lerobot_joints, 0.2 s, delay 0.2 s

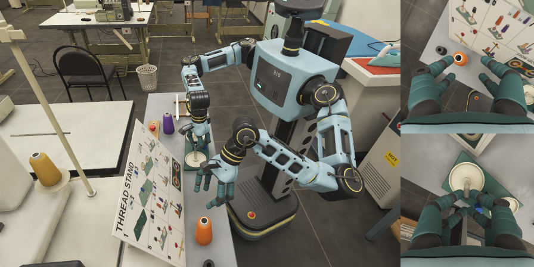R joints 79 15 -83 93 79 -94 153, 438 10 99, 0 1 -100, 24 -97 -1, 7, tips 19 -13 130, 19 11 131, -19 6 130, -19 -5 130. L joints 48 53 -31 112 53 -99 133, 542 301 191, 47 6 -88, 13 -99 0, 46, tips 19 31 131, 19 -31 131, -19 -31 131, -19 31 131. Torso joints 621. Base. Camera 725 631 754, -32 -68 -66, -91 42 1
{"right_j1.pos": 78.7, "right_j2.pos": 15.1, "right_j3.pos": -82.6, "right_j4.pos": 92.7, "right_j5.pos": 79.4, "right_j6.pos": -94.4, "right_j7.pos": 152.5, "right_grip.pos": 7, "right_thumb_x.pos": 18.7, "right_thumb_y.pos": -12.6, "right_thumb_z.pos": 130.2, "right_index_x.pos": 18.6, "right_index_y.pos": 10.9, "right_index_z.pos": 130.7, "right_middle_x.pos": -18.6, "right_middle_y.pos": 5.5, "right_middle_z.pos": 130.1, "right_ring_x.pos": -18.6, "right_ring_y.pos": -5.2, "right_ring_z.pos": 130.1, "left_j1.pos": 47.5, "left_j2.pos": 53.3, "left_j3.pos": -31.2, "left_j4.pos": 112.1, "left_j5.pos": 52.6, "left_j6.pos": -98.5, "left_j7.pos": 132.6, "left_grip.pos": 41, "left_thumb_x.pos": 18.9, "left_thumb_y.pos": 31.1, "left_thumb_z.pos": 131.2, "left_index_x.pos": 18.6, "left_index_y.pos": -31.0, "left_index_z.pos": 131.2, "left_middle_x.pos": -18.6, "left_middle_y.pos": -31.1, "left_middle_z.pos": 131.1, "left_ring_x.pos": -18.6, "left_ring_y.pos": 30.9, "left_ring_z.pos": 131.0, "t1.pos": 621.3, "forward.pos": 0.0, "left.pos": 0.0, "turn_left.pos": 0.0}

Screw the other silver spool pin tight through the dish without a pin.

{"right_j1.pos": 78.6, "right_j2.pos": 15.2, "right_j3.pos": -82.6, "right_j4.pos": 92.8, "right_j5.pos": 79.4, "right_j6.pos": -94.5, "right_j7.pos": 153.3, "right_grip.pos": 13, "right_thumb_x.pos": 18.8, "right_thumb_y.pos": -17.4, "right_thumb_z.pos": 130.4, "right_index_x.pos": 18.6, "right_index_y.pos": 15.5, "right_index_z.pos": 130.9, "right_middle_x.pos": -18.6, "right_middle_y.pos": 10.3, "right_middle_z.pos": 130.4, "right_ring_x.pos": -18.6, "right_ring_y.pos": -9.9, "right_ring_z.pos": 130.4, "left_j1.pos": 47.5, "left_j2.pos": 53.3, "left_j3.pos": -31.1, "left_j4.pos": 112.1, "left_j5.pos": 52.6, "left_j6.pos": -98.5, "left_j7.pos": 132.6, "left_grip.pos": 41, "left_thumb_x.pos": 18.9, "left_thumb_y.pos": 31.3, "left_thumb_z.pos": 131.2, "left_index_x.pos": 18.6, "left_index_y.pos": -30.7, "left_index_z.pos": 130.8, "left_middle_x.pos": -18.6, "left_middle_y.pos": -30.6, "left_middle_z.pos": 131.0, "left_ring_x.pos": -18.6, "left_ring_y.pos": 30.8, "left_ring_z.pos": 131.1, "t1.pos": 621.3, "forward.pos": -0.1, "left.pos": 0.0, "turn_left.pos": 0.0}
